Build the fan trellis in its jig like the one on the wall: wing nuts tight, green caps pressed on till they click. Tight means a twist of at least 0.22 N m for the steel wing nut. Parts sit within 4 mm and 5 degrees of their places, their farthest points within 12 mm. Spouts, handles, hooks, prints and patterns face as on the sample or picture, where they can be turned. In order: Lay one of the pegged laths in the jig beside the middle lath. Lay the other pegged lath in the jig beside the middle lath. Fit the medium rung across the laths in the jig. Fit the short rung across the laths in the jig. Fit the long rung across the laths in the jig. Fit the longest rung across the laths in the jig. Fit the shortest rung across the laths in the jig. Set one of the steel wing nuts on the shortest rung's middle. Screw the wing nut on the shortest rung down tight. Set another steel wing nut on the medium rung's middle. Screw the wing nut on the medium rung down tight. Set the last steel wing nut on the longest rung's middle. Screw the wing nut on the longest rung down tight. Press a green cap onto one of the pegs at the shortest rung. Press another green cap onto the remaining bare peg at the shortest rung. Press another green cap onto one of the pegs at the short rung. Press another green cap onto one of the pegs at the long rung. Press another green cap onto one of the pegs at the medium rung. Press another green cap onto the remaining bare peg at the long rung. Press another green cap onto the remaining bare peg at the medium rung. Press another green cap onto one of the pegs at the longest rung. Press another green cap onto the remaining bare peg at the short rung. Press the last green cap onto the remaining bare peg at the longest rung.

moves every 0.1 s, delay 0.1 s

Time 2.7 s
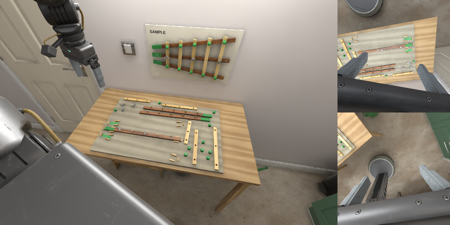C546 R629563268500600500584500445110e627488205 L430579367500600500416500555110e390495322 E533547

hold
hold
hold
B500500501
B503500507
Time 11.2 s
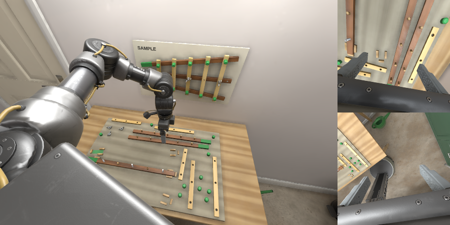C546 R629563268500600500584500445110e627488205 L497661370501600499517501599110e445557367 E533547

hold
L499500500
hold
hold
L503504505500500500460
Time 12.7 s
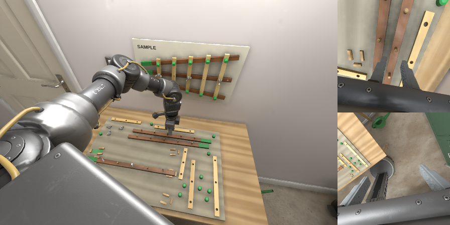C546 R629562268500600500584500445110e627488205 L504678384500600499518501598032e460570364 E533547

hold
hold
L500506501
L500514501
L500522500501500500500
L500525500e509516495
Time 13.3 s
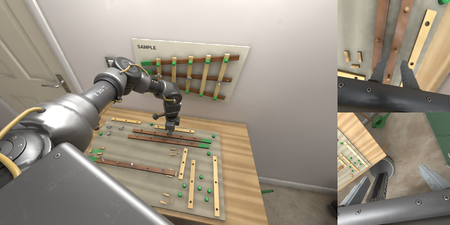C546 R629562268500600500584500445110e627488205 L504681384500600500518500598032e461572364 E533547

L500523500e508514495
L500517499e506511496
L499508500
L499503500
hold
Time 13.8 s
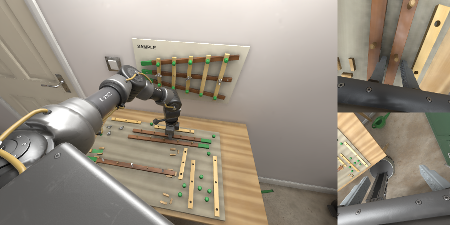C546 R629562268500600500584500445110e626488205 L504690384500600500518500598032e464578362 E533547

L500500500500500500468
hold
hold
hold
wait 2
L500492500
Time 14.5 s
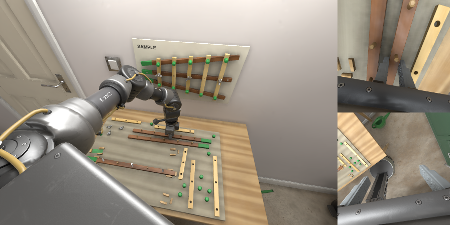C546 R629562268500600500584500445110e626488205 L504690384500600500518500598021e464578362 E533547

L500483499
L499472499
L494467497
L479470490
L461479481e456478507
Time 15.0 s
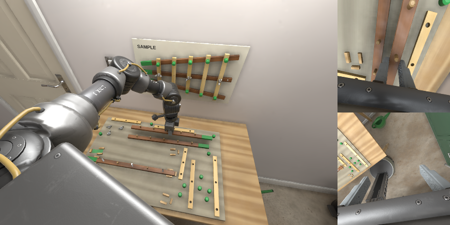C546 R629562268500600500584500445110e626488205 L502679383500600501518499598021e460571364 E533547

L447489474
L442496471
L443500471
L447501473499501500500e444503490
L460500480499509500500e456502490
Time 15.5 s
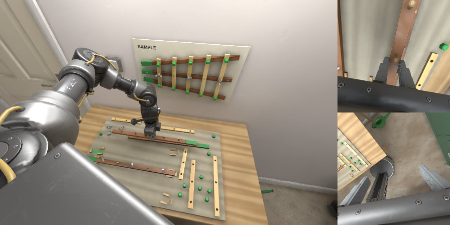C546 R629562268500600500584500445110e627488205 L477675370500600501518499598021e434564365 E533547

L472500486500518500500
L485499492500529500500
L492500495500536501500
L495500498500540501500e494502498
L496500498500540500500
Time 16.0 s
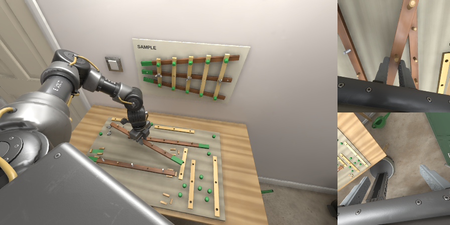C546 R629562268500600500584500445110e627488205 L465675365500600500552500585021e420564362 E533547

L495500498500539500500
L496499498500539500500
L496500498501539500500e495501498
L496500498500539500500e495501498
L496500498500538500500
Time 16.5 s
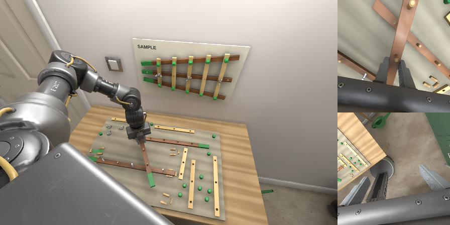C546 R629562268500600500584500445110e627488205 L463676364500600500597500525021e418564361 E533547

L497499498500538500500
L497499498500538500500e495501498
L496499498500538500500
L496500498500538500500
L496500498501538500500
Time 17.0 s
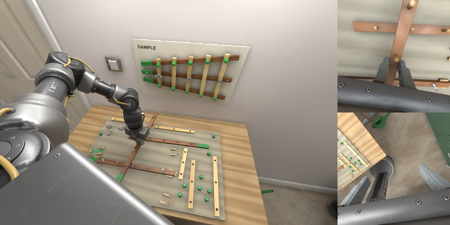C546 R629562268500600500584500445110e627488205 L461676363500600500591500459021e416565360 E533547

L497500498500538500500e494501498
L496500498500538500500
L495500498500537500500
L495499498500537500500
L496499497500537500500
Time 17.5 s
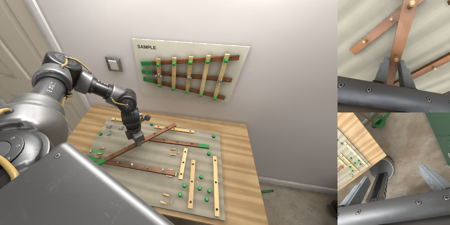C546 R629562268500600500584500445110e627488205 L459676362500600500547500412021e414565360 E533547

L495500496500536500500e494502497
L492502495500529500500e488506494
L488504494500520500500
L485508493500510500500
L487510494
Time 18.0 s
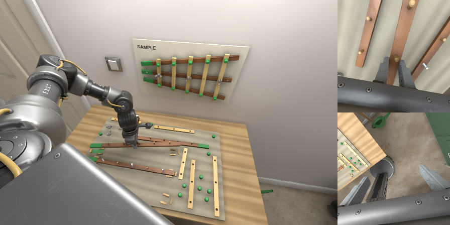C546 R629562268500600500584500445110e626488205 L456677360500600500501500400021e410566358 E533547

L492507496
L497503499500500500500
hold
hold
hold
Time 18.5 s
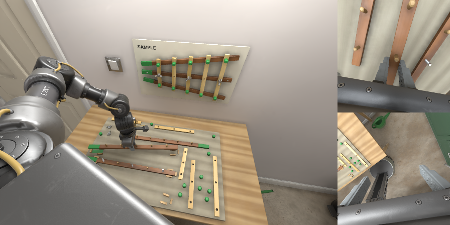C546 R629562268500600500584500445110e627488205 L452680359500600500498500400021e407567357 E533547

L500506499
L500513499
L500521499500501500500
L500524499
L500521499
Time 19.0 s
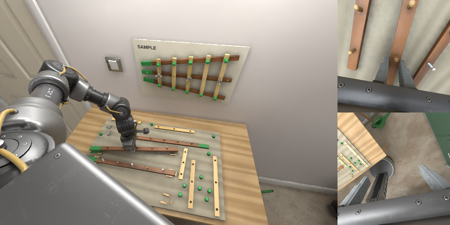C546 R629562268500600500584500445110e627488205 L452686358500600500497500400021e409570357 E533547

L500514500
L500507500
hold
hold
hold
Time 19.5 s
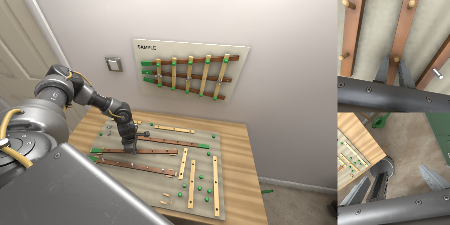C546 R629562268500600500584500445110e627488205 L452691359500600500497500400021e411574357 E533547

L500501499500500500500
hold
hold
L500501499500500500514
hold
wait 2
